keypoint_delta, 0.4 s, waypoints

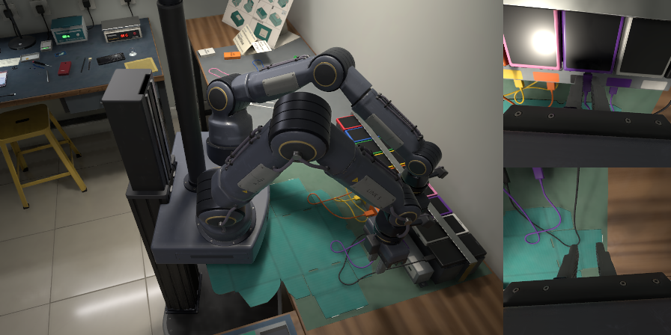R 291 855 517, 0 100 0, 29 0 -96, 26. L 404 903 698, -1 100 1, 28 1 -96, 12. Base. Camera 998, -1 71 70, 100 2 0

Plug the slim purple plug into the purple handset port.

R501500500501500499501500499 L508499504504499513510499490
